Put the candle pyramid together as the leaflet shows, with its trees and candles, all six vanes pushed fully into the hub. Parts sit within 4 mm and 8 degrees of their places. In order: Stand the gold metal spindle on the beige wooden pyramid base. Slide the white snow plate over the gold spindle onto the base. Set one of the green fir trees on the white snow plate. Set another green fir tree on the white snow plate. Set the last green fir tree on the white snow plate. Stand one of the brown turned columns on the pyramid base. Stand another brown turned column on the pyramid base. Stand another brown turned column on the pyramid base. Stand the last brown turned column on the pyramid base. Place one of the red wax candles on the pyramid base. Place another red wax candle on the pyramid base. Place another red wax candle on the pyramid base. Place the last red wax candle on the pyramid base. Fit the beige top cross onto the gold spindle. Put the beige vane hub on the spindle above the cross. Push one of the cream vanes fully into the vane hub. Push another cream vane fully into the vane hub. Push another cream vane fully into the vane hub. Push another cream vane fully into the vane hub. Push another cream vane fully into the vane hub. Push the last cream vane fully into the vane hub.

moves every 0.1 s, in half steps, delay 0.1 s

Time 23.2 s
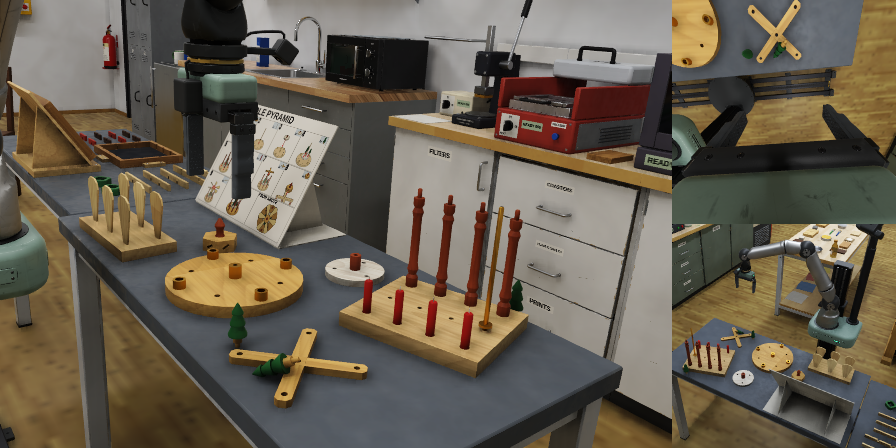C519 R469551433500600500561500420110e393474478

hold
B500498500
B500493500
B500487500
B500480500
B500474500
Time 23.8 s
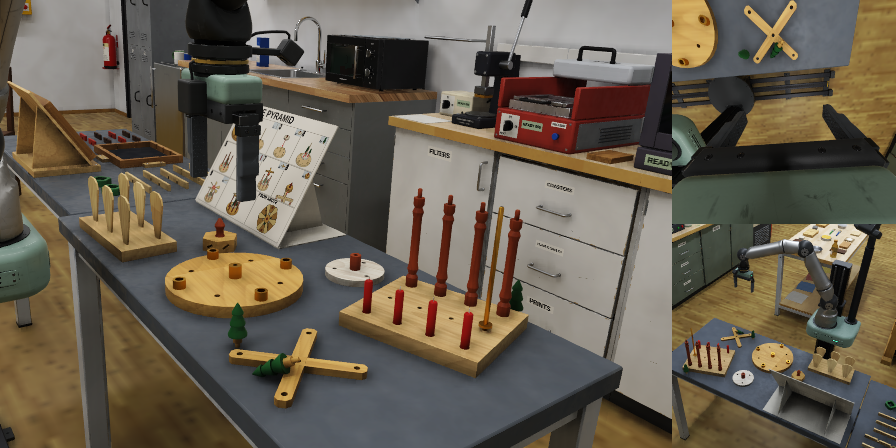C519 R472550429500600500561500420110e396474474

B500467500
B500461500
B500456500
B500452500
B500447501
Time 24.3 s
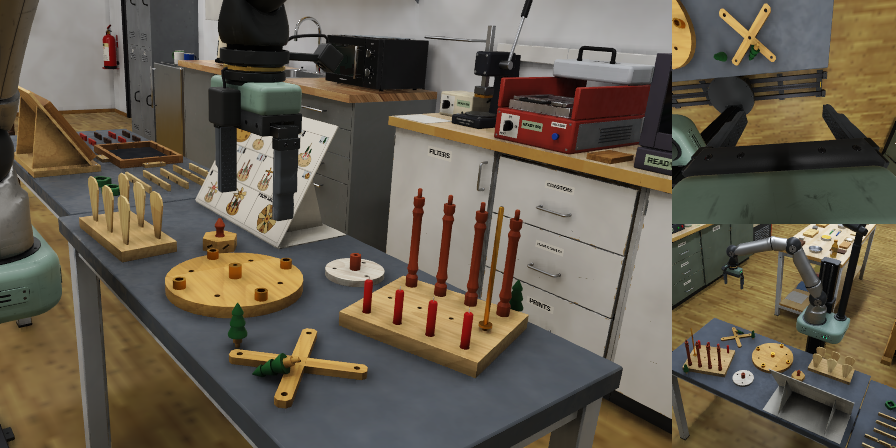C519 R486550411500600500561500420110e409474457

B500442501
B500438500
B499435500
B499433500
B500431500
